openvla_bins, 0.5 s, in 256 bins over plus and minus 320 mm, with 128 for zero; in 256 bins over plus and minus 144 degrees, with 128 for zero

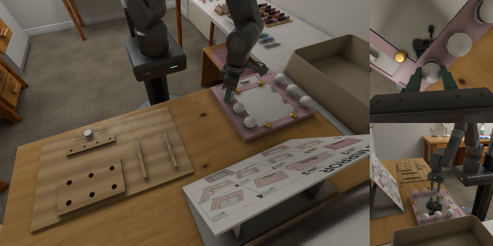R 172 -112 689, 2 59 81, -37 76 -54, 38. Base. Camera 553, -3 -59 -81

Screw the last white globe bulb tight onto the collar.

128 128 128 128 128 128 123 128 128 128
